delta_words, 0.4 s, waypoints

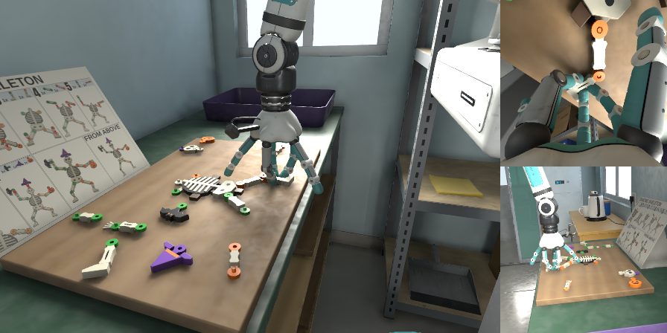R 47 287 610, 0 100 0, 47 0 88, 13, tips 0 -14 146, 102 -34 138, 8 12 146, -9 12 146, -102 -33 138. Base. Camera 325, -1 39 92, 100 4 0

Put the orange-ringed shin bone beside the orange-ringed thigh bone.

R right 0 close 1i500500500m500500500r500501501l500500500 B500500500
